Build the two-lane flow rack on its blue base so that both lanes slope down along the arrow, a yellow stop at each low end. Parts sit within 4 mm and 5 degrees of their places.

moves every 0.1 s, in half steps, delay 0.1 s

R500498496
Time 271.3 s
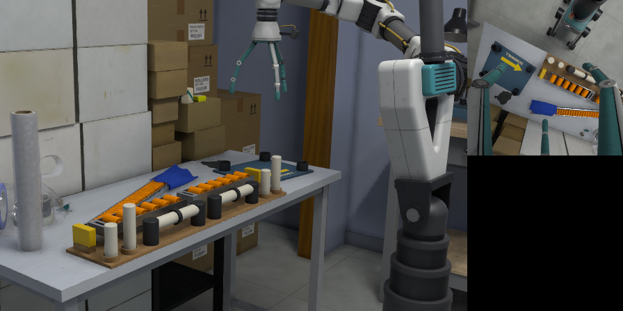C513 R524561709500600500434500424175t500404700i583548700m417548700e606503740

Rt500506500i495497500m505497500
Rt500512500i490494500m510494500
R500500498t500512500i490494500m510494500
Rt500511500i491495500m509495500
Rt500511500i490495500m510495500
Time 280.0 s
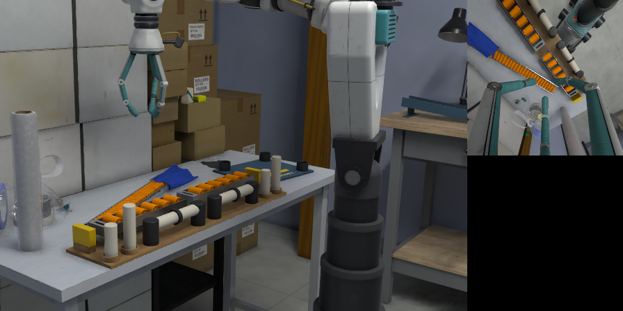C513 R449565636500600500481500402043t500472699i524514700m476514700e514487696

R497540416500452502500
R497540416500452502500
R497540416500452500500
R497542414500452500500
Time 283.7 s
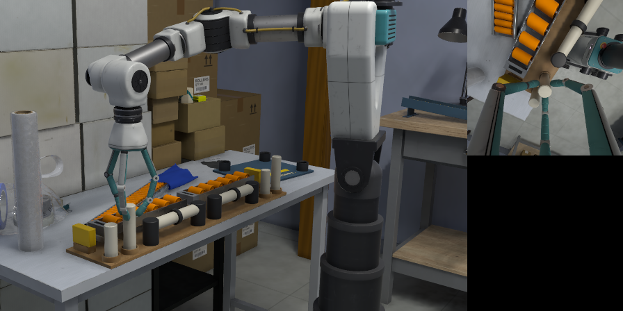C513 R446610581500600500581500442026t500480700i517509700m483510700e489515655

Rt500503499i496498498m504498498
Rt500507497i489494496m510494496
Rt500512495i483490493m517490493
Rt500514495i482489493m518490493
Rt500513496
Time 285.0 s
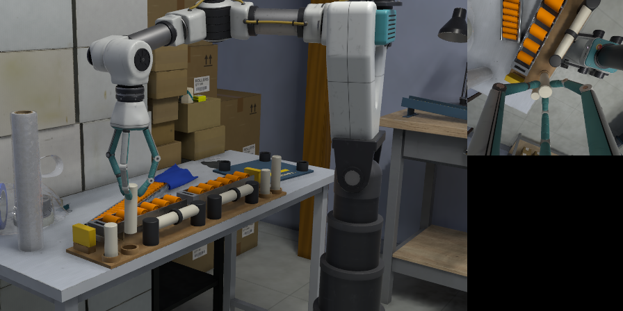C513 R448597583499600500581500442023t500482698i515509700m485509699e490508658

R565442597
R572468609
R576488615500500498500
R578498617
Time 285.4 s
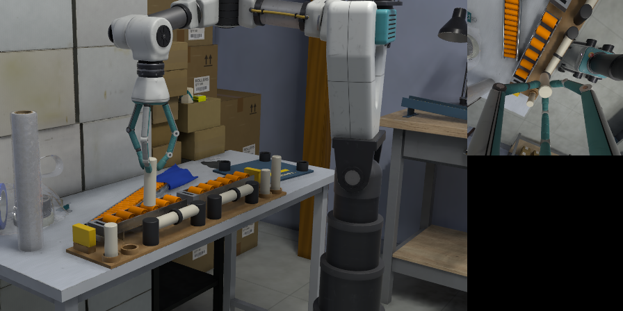C513 R457588599499600500581501442023t500482698i515509700m485509699e496500675

R578502617
R578502617
R578502617e598496605
R578502617e607494600
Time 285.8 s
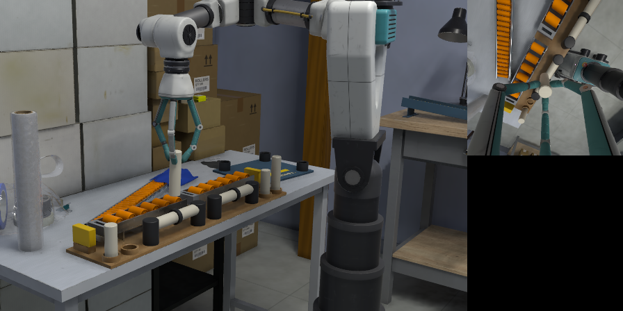C513 R470588619499600499581500442023t500482698i515509700m485509699e509499694

R580502617
R578502615
R580504615
R578504615
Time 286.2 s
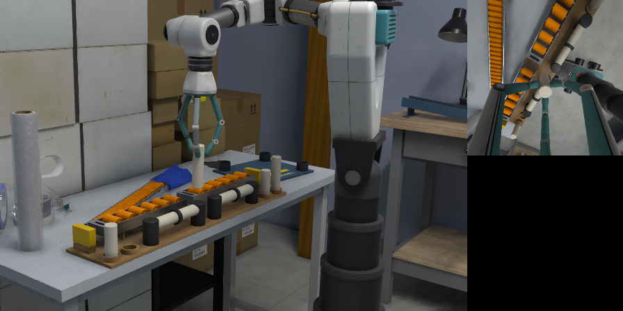C513 R482589640500600499581500442023t500482698i515509700m485509699e528499711

R578502617
R578502617e649510556
R578502617502500498500
R576502615
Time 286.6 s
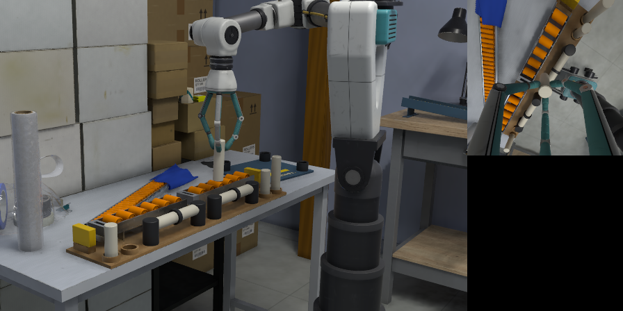C513 R496590662500600500581500442023t500482698i515509700m485509699e557501725

R578502615
R578502615
R578502617t500512497i482489492m517489493
R578502617
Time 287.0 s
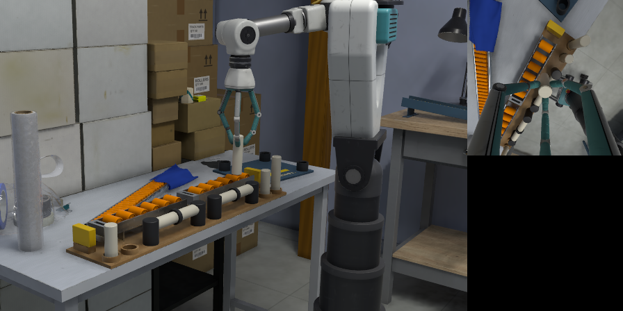C513 R507591680500600500581500442023t500482698i515509700m485509699e577504728

R578502617
R578500617
R576500617
R578500617500500498500e613526466
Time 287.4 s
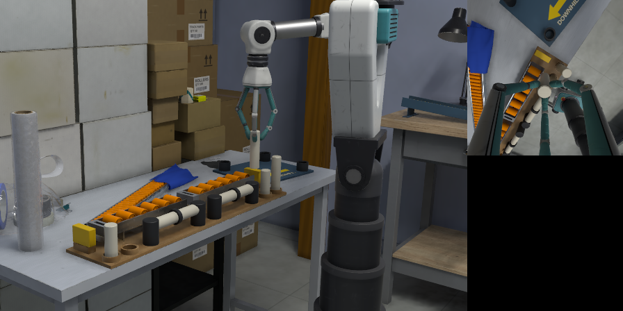C513 R520591700500600499581500442022t500481699i514508699m485508699e601508727

R578502617e601528463
R578502617e591530461
R578502615
R578502615
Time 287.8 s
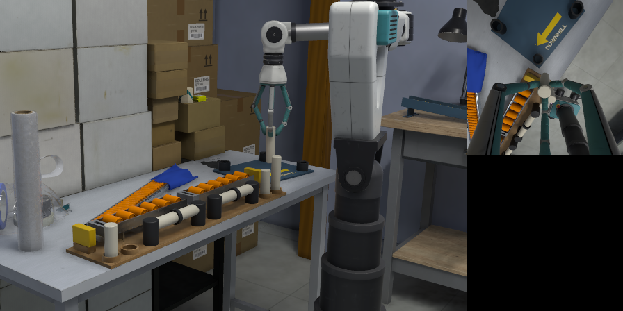C513 R532592720501600499581499442022t500481699i514508699m485508699e619513721

R578502615
R578502617502502498500
R576500617e536510479
R576500615e524512484
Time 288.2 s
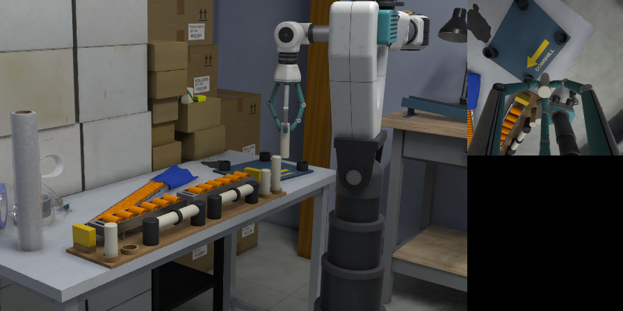C513 R545593740501600499581498441022t500481699i514508699m485508699e629515717

R576504613i484489493m518491493e518510488
R572510609e508508494
R563518591
R547526569
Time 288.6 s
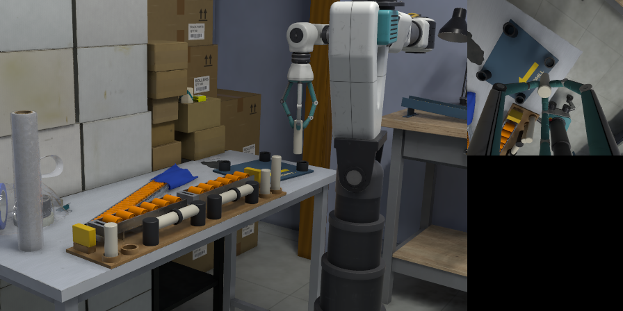C513 R557595759501600499581498441022t500481699i515508699m485508699e633517714

R529528540
R514526518
hold
R502506498
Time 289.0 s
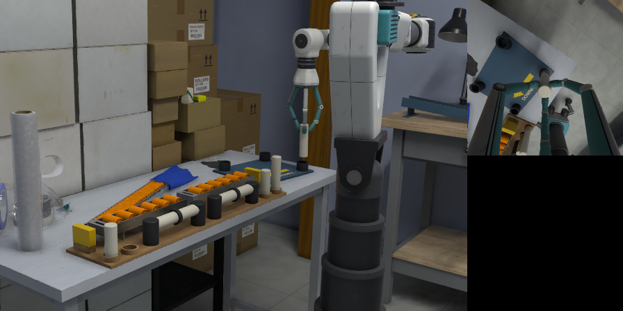C513 R561600767502600499581498441022t500481699i515508699m485509699e632517714

R500500496502500500500
hold
hold
hold
